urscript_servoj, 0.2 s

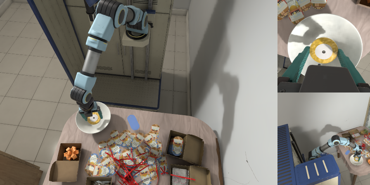R joints 101 47 -6 83 6 51 -35, 5 -727 91, 1 1 -100, -96 -27 -1, 70. Torso joints 583. Camera 297 -1105 1003, -7 53 -85, 99 13 0
servoj([1.7601, 0.8123, -0.1078, 1.4532, 0.1109, 0.8905, -0.6086])
rq_move(31)
set_torso([0.583])

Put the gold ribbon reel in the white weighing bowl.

servoj([1.7711, 0.8325, -0.1048, 1.4718, 0.1136, 0.8527, -0.6205])
rq_move(62)
